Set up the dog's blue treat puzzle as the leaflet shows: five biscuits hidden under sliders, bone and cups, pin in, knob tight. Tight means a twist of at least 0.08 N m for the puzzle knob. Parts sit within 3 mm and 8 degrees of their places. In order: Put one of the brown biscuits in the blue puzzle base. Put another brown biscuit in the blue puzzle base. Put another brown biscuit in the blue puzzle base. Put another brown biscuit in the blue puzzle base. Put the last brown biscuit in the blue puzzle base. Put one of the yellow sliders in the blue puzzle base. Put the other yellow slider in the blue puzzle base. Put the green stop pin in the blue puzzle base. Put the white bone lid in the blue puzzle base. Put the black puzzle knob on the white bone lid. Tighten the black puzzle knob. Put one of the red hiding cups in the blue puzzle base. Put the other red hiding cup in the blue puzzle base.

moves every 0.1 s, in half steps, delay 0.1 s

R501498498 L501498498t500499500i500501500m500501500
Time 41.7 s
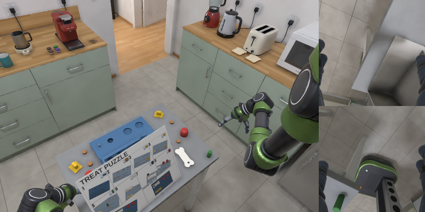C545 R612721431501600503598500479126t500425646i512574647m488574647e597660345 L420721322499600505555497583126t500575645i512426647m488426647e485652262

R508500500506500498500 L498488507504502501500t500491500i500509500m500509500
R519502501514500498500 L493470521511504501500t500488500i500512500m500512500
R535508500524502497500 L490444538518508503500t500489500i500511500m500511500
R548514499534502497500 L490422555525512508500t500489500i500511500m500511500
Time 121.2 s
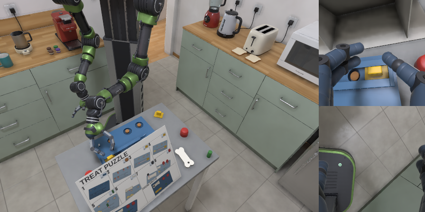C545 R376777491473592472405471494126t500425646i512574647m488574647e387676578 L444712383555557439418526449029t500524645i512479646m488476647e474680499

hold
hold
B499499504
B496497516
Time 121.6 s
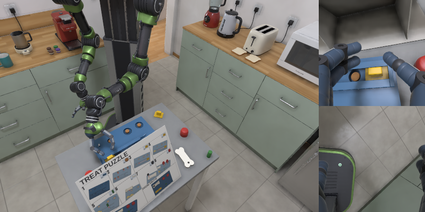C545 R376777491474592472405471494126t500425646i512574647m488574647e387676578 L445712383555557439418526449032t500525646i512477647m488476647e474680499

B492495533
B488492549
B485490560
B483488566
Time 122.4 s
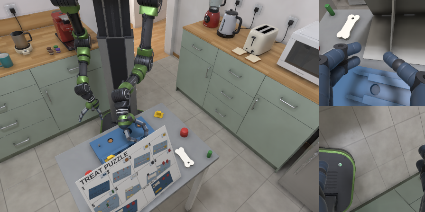C545 R390777487483592465411471466126t500425646i512574647m488574647e375676574 L488711405571557458437526427032t500525646i512477647m488476647e481680522

L502500499 B494496525
hold
hold
hold
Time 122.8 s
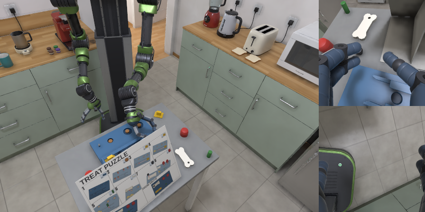C545 R393777486485592464413471460126t500425646i512574647m488574647e372676571 L496711410574557463441526423032t500525646i512477647m488476647e482680529

hold
hold
hold
L515502523506508500500t500504500i500495500m500496500
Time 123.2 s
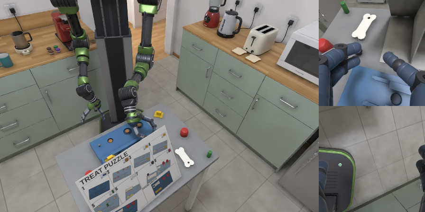C545 R393777486485592464413471460126t500425646i512574647m488574647e372676572 L496712410574557463441526423032t500525646i512477647m488476647e482680529

L531508545512516499500
L551514571520526498500i500496500
L562516586525532499500
L562518595527538499500
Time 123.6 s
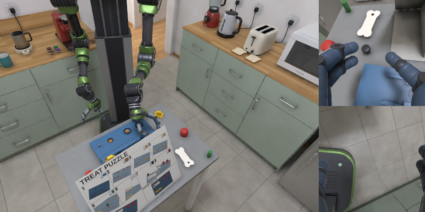C545 R393777486485592464413471460126t500425646i512574647m488574647e372676572 L501713417570559460434532432040t500529646i512472647m488472647e484682535

L556518596525540501500
L547518593522542504500
L538518589518544505500
L528518586515546508500
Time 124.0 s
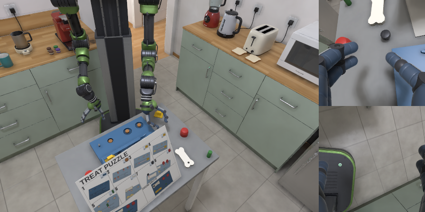C545 R393777486485592464413471460126t500425646i512574647m488574647e372676572 L510717433559566454420539454040t500529646i512472647m488472647e488684551

L521516581513546509500
L514516579509546510500
L509516574505546511500
L502518572501546512500
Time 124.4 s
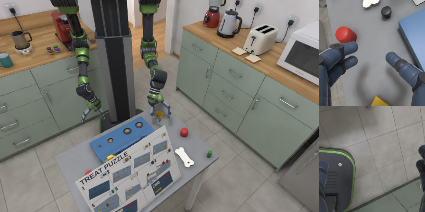C545 R393777486485592464413471460126t500425646i512574647m488574647e372676572 L514720448539573444408536483040t500529646i512472647m488472647e485683565

L496516568497546513500
L491518565496546514500
L488516561491546513500
L486518560487544514500
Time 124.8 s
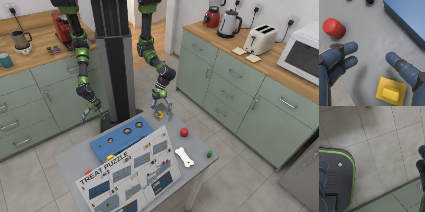C545 R393777486485592464413471460126t500425646i512574647m488574647e372676572 L512723458519574435405530505040t500529646i512472647m488472647e481683570

L483518559485544513500
L480518555483542513500
L481520551484540511500
L484524538486530510500
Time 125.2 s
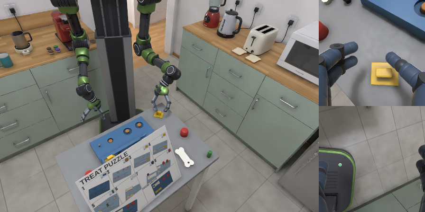C545 R393777486485592464413471460126t500425646i512574647m488574647e372676572 L509726467496568427407524527040t500529646i512472647m488472647e476682572

L490530524491520507500
L495524512
hold
hold
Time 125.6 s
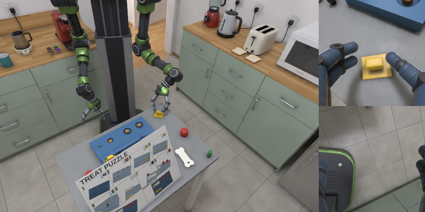C545 R393777486485592464413471460126t500425646i512574647m488574647e372676572 L507730471485564425410522537040t500529646i512472647m488472647e474682571

hold
hold
L498510501
L498520499
L498528499
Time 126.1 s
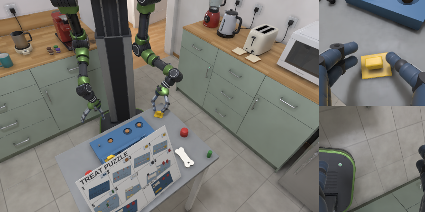C545 R393777486485592464413471460126t500425646i512574647m488574647e372676572 L507731471485564425410522537040t500529646i512472647m488472647e474682571

L498528499t500495500i500505500m500505500
L500520500t500494500i500506500m500506500
L500512500500498500500t500494500
Lt500494500i500506500m500506500
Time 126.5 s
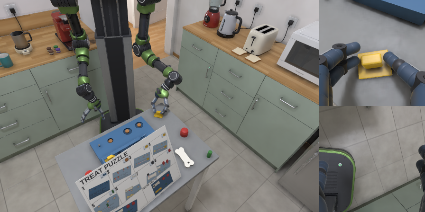C545 R393777486485592464413471460126t500425646i512574647m488574647e372676572 L507736471485564425410522537030t500524646i512477647m488477647e475682570

Lt500495500i500506500m500506500
Lt500495499i500504499m500504499
Lt500491497i500505498m500507498
Lt500488495i500507497m500510496
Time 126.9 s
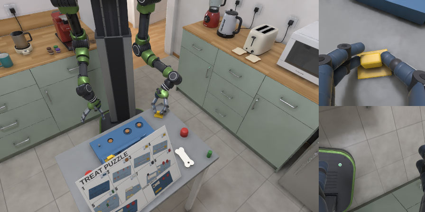C545 R393777486485592464413471460126t500425646i512574647m488574647e372676572 L507736471486564425409522536023t500520646i512482646m488478647e475682570

Lt500490496i500505498
L499490498500498500500t500490497i500505499m500513496
L497472490500494500500t500490497i500504499m500515495
L492460471500484500500m500516495
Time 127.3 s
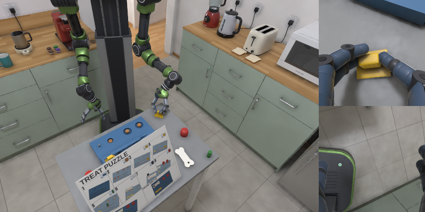C545 R393777486485592464413471460126t500425646i512574647m488574647e372676572 L507735471486564425409522536018t500518645i512488644m488477647e475682571

L485456446500472500500
L482458428500462500500t500492497i500500501m500513496
L479460417498456501500
L480462414498454501500t500493498i500498501m500512497
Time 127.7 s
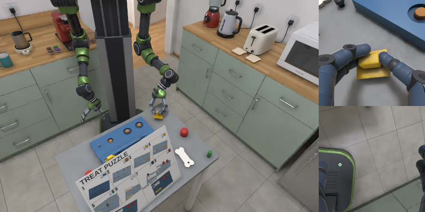C545 R393777486485592464413471460126t500425646i512574647m488574647e372676572 L505728462499565424405522520017t500517645i512490644m488477647e476682573

L478466413498452501500t500494498m500511497
L478472413498452501500t500495499i500498500
L477478411498454501500t500496499i500498500
L479482410498454501500
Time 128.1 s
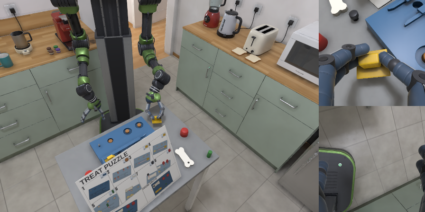C545 R393777486485592464413471460126t500425646i512574647m488574647e372676572 L502723447520565426403522493018t500518645i512488645m488477647e482682572

L479488410498454501500
L477492411498454501500
L478496415498456501500
L479502427498462501500t500494498m500512496
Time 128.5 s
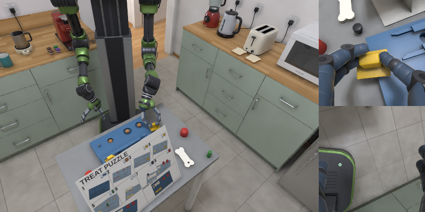C545 R393777486485592464413471460126t500425646i512574647m488574647e372676572 L499722430541565436409522465019t500519645i512487645m488478647e487684559

L486512450498474501500
L490516474498486501500t500493498i500501500
L495512491
Lm500513497
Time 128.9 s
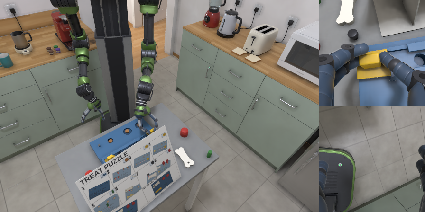C545 R393777486485592464413471460126t500425646i512574647m488574647e372676572 L497724424548564440414522454019t500519645i512487645m488478647e487684552

hold
hold
Lt500494498m500511497
L501500502i500499500m500510496
Lt500495499m500509497
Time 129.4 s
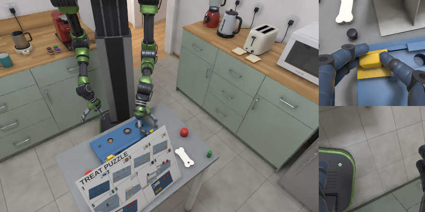C545 R393777486485592464413471460126t500425646i512574647m488574647e372676572 L497724424548564440414522454019t500519645i512488645m488478647e487684551

L503500503t500496499i500498501
Lm500511497
Lt500494498
hold
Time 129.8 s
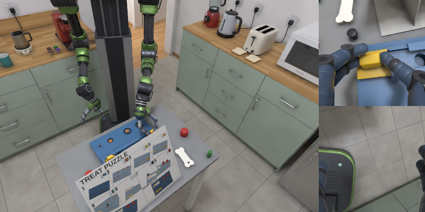C545 R393777486485592464413471460126t500425646i512574647m488574647e372676572 L497725424548564440414522454020t500519646i512486645m488478647e487684551

Lt500495498m500509497
hold
L496506499501498498500
L493518496502498493500t500494499i500501500m500510497
L485524490504498491500t500493498i500502499m500511496
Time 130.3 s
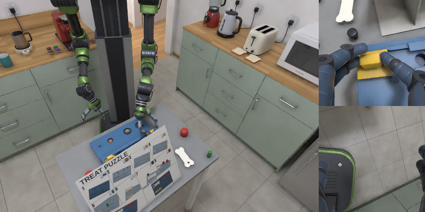C545 R393777486485592464413471460126t500425646i512574647m488574647e372676572 L497725424549564441414522454020t500519645i512486646m488478647e487684551

L477520484t500492498
L469512478m500510497
L463504473t500493498
L461500472t500494498i500499500
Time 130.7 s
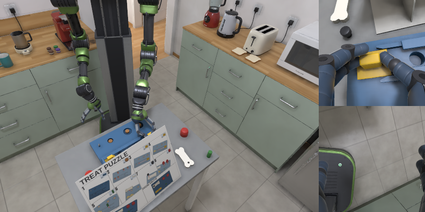C545 R393777486485592464413471460126t500425646i512574647m488574647e372676572 L493729421552563442416526453019t500519645i512487645m488478647e487683548

L461500472m500510497
L467498478t500495498
L480498487
Lt500494498m500512496
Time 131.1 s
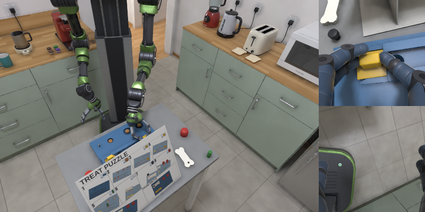C545 R393777486485592464413471460126t500425646i512574647m488574647e372676572 L487729416552563442416526453020t500519645i512487645m488478647e486683542

Lt500492498i500502500m500513496
Lt500491497i500503499
Lm500514496
L498498501t500493498i500501500m500512497
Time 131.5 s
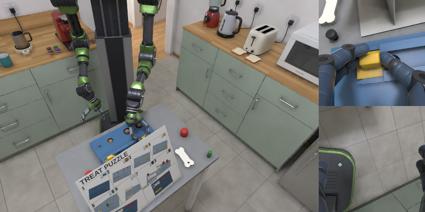C545 R393777486485592464413471460126t500425646i512574647m488574647e372676572 L486729415552563442415526453018t500519645i512488644m488478647e485683541

L482498488i500499500
L463498473t500494498m500511496
L442498458t500495499m500511497
L429498447i500498501
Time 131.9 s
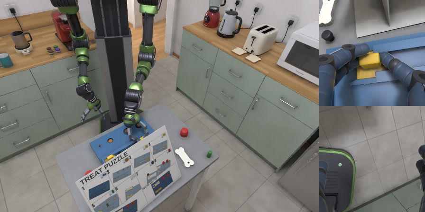C545 R393777486485592464413471460126t500425646i512574647m488574647e372676572 L483729413552563442416526453019t500519645i512488644m488478647e485682539

L424500443i500499500m500512496
L421498441t500494498
L422498443m500510497
L424498444t500495498i500499500
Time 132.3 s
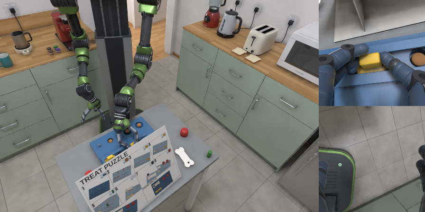C545 R393777486485592464413471460126t500425646i512574647m488574647e372676572 L470729403552563442416527453019t500519646i512487644m488478647e480679528

L435498452t500494498m500511496
L445498459t500493498i500501500m500512496
L458498470t500492498i500502500m500513496
L469498480t500493498m500510497
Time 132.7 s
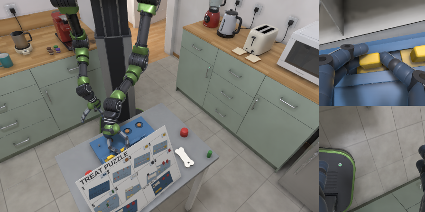C545 R393777486485592464413471460126t500425646i512574647m488574647e372676572 L459729395552563442416527453019t500519645i512487644m488478647e474674516

Lt500498499i500499500m500504499
L493498496t500501500i500498500m500499500
Lt500503500i500496500m500498500
Lt500504500i500495500m500497500
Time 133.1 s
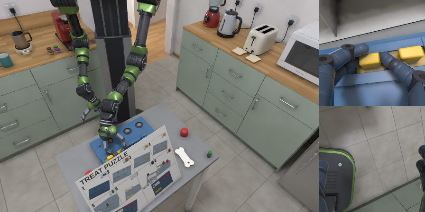C545 R393777486485592464413471460126t500425646i512574647m488574647e372676572 L456729392552563442416526453021t500520645i512487644m488477647e471672512

Lt500504500i500495500m500497500
hold
Lt500503500m500501500
hold
hold
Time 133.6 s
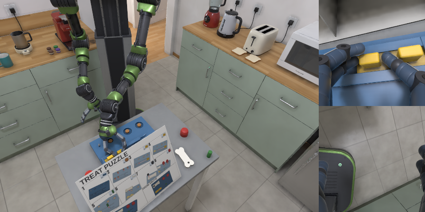C545 R393777486485592464413471460126t500425646i512574647m488574647e372676572 L456729392552563442415526454028t500523645i512482644m488474647e471672512

L501478502
L501458502i500501500
L505436503
L513426509500498500500i500499501
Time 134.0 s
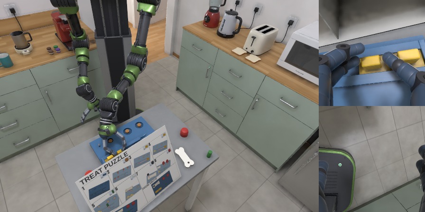C545 R393777486485592464413471460126t500425646i512574647m488574647e372676572 L456725392551563442415526454029t500525645i512482644m488475647e472672513

L536420519i500497501
L565418532499496498500i500496501m500501499
L594428544499494496500i500496501
L610440552501492496500i500497501
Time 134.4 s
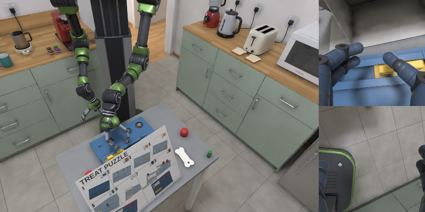C545 R393777486485592464413471460126t500425646i512574647m488574647e372676572 L463712395552563442416526453030t500525645i512479645m488476647e474674517

L620450556501492496500
L622454557501492496500
L624456557499492496500
L623456555498492494500
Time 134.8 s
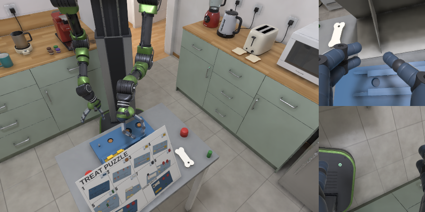C545 R393777486485592464413471460126t500425646i512574647m488574647e372676572 L485702405556562445419528449031t500525645i512477646m488477646e483680529

L626460550498492494500
L631466544499492496500
L636474532499492496500
L639480523499492496500
